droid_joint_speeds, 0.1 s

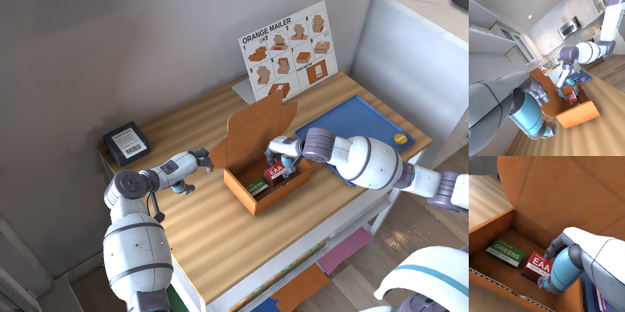R joints 42 22 -39 110 8 -86 43, 672 -61 849, 1 0 -100, 100 -1 1, 39, tips 21 26 153, 30 85 154, 6 86 154. L joints 57 50 -36 87 120 -68 -71, 706 233 1004, 8 -49 -87, -12 86 -50, 55, tips 21 -21 153, 30 -95 155, 6 -96 154. Torso joints 518. Base. Camera 102 578 1996, 48 -38 -79, -61 -80 1

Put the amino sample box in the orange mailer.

[0.00, 0.00, 0.00, -0.02, 0.00, 0.01, -0.01, 0.80, 0.008, -0.047, 0.019, 0.003, 0.027, 0.010, -0.002, 0.020, 0.010, 0.00, 0.00, 0.01, -0.01, 0.01, -0.01, -0.01, 0.54, 0.000, 0.000, 0.000, 0.000, 0.000, 0.000, 0.000, 0.000, 0.000, 0.000, 0.000, 0.000, 0.00]
